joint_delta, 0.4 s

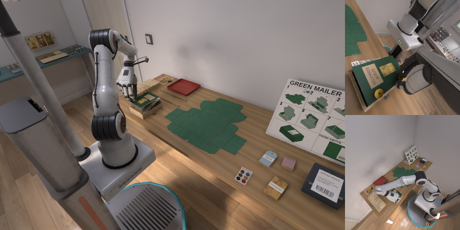R joints -42 33 86 -33 120 151, 407 321 113, 0 0 -100, -88 -48 0, 21, tips 21 44 176, 34 88 178, 9 85 177, -15 61 79, -32 60 72. Torso joints 477. Base. Camera -175 -634 749, 55 58 -60, 67 -74 -10

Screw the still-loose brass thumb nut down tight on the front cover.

R488501497468511452503t500499500i500500500m500503501r500498505l502496505 B500500500
